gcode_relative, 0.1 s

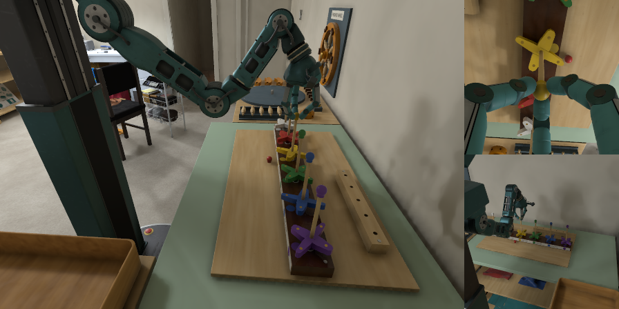R 585 19 201, -1 4 -100, -92 39 2, 14, tips 0 -15 152, 13 7 152, -13 8 152. Base. Camera 476 -694 476, -10 85 -51, 99 11 -1

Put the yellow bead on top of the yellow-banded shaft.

G91 G1 X0.0 Y0.0 Z0.0 A0.0 B0.0 C0.0 S0.4
M100 (thumb) 0.0 -1.0 0.6
M100 (index) 1.0 1.5 0.5
M100 (middle) -1.6 1.1 0.9
